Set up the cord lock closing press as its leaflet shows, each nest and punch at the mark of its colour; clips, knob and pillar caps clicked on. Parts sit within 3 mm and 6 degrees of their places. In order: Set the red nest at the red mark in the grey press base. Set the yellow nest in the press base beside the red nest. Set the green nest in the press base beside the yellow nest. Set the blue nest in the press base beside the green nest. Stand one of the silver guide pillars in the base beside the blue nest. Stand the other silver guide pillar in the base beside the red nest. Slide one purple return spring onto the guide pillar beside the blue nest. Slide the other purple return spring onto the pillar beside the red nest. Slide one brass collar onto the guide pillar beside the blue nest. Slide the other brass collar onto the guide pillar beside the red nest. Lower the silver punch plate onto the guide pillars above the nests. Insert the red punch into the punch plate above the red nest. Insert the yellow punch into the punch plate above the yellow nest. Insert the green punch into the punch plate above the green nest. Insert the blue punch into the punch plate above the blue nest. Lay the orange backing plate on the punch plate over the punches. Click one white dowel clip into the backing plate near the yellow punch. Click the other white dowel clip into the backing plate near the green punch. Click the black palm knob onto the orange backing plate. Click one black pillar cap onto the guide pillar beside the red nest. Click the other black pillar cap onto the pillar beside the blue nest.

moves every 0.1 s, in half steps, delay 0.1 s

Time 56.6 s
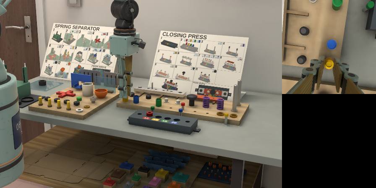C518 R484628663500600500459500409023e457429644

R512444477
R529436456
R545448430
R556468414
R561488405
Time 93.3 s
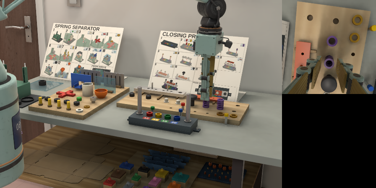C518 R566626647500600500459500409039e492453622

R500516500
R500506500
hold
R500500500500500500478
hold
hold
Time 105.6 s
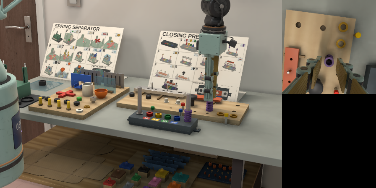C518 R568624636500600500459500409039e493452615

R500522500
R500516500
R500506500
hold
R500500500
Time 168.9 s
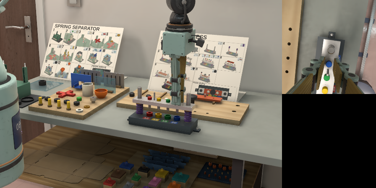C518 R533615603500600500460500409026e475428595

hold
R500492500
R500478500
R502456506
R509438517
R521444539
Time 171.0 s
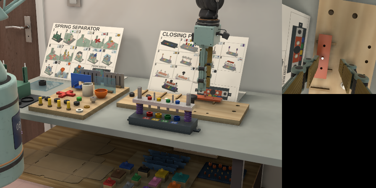C518 R567621665498600498460498408054e490456633

R505518510
hold
R500502500
R500500500502500498500
R500502500
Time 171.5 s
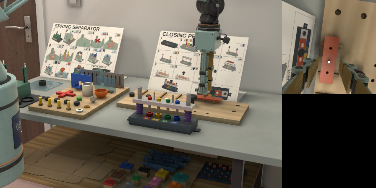C518 R568624667500600500460499408054e490457634

hold
R500506500
R500516500
R500524500
R500526500
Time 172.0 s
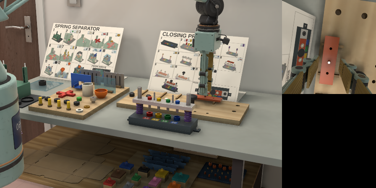C518 R568627667500600500460500408054e491459634

R500522500
R500516500
R500512500
hold
hold
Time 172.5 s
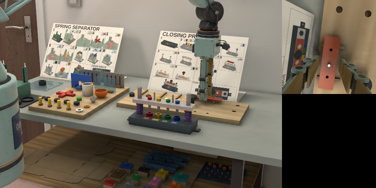C518 R568631667500600500460500408054e493461635

R500498500500500500476
hold
R500500500
hold
hold
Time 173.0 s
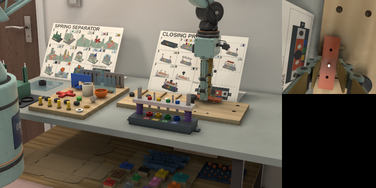C518 R568631667500600500460500408039e493461635

hold
R500498500
R500486498
R498468496
R485446481
R471430464
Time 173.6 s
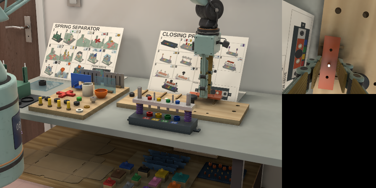C518 R567626665500600500460500408039e490457633

R456428447
R449438436
R442450428
R440452426
R440456424
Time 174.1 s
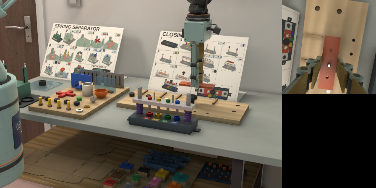C518 R553610649502600501460502408039e478437621

R440460422
R438466422
R436470421
R436474421
R436478419
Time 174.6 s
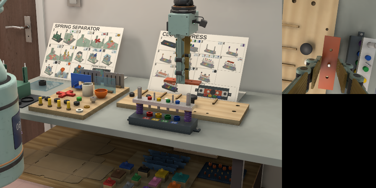C518 R537602628502600501460502408039e466423608

R436486421498502504500
R440494424
R449506438
R462516453
R478522472
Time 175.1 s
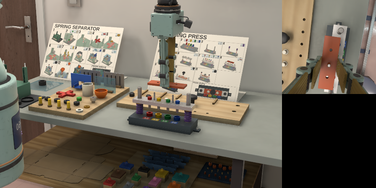C518 R522602611501600502459502409039e460417598

R491520487
R496512496
hold
hold
hold
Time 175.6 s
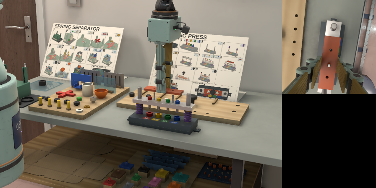C518 R521605609500600500459500409039e462418598

R502504500
R502510500
R502514500
R500514500
R500514500
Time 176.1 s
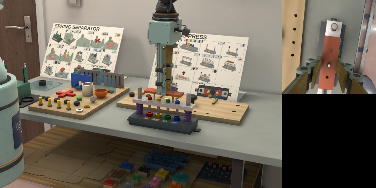C518 R521608609500600500459500409039e464420598

R500518500
R500518500
R500516500
R500508500
hold
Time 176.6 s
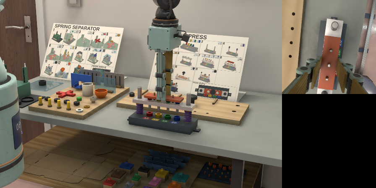C518 R521612609500600500459500409039e468423599

hold
hold
R500502500500500500511
hold
hold
hold
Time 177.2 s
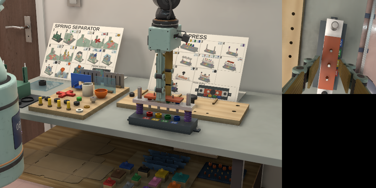C518 R521612609500600500459500409050e468423599

R500492500
R500476500
R501458514
R505446540
R507458570498500500478
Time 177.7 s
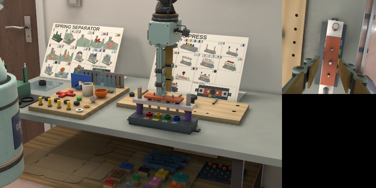C518 R522605613500600501459501409050e462419600

R509484592
R512512603
R512530603
R512542599
R511548597504500500500
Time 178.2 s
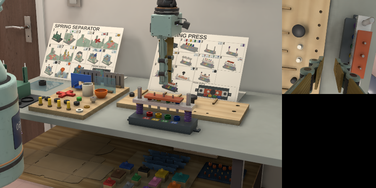C518 R525607638500600498459498409028e464424617

R509554594
R509558588
R508560576
R507556560
R505546540
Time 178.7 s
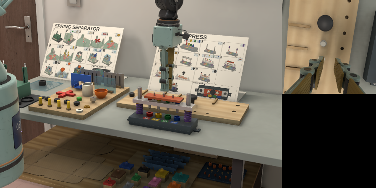C518 R527621659499600498459498409028e472436633

R502534522
R501522508
R500508502
hold
hold
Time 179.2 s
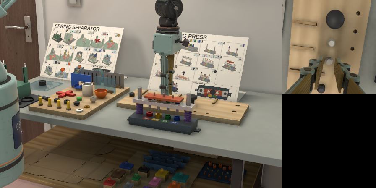C518 R527626662500600500459500409028e474440635

hold
R500510500
R500520500
R500526500
R500524500
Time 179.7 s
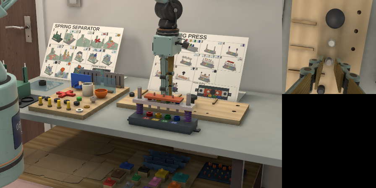C518 R527630662500600500459500409028e476442636

R500518500
R500512500
R500506500
hold
hold
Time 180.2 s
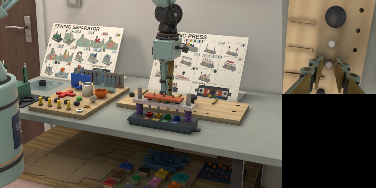C518 R527633662500600500459500409028e478444637

R500498500500500500479
hold
R500500500
hold
hold
hold
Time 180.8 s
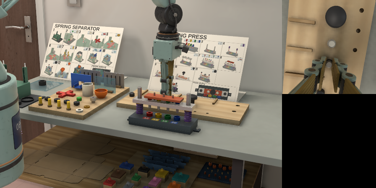C518 R527633662500600500459500409015e478444637

R498492496
R497476490
R492456471
R486442447
R478436425
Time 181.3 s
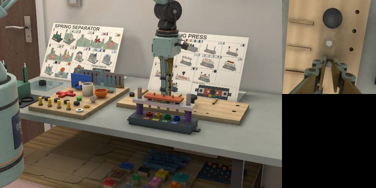C518 R526626658501600500459500409015e473437631

R475434412
R473438406
R473442404
R473446404
R473450404
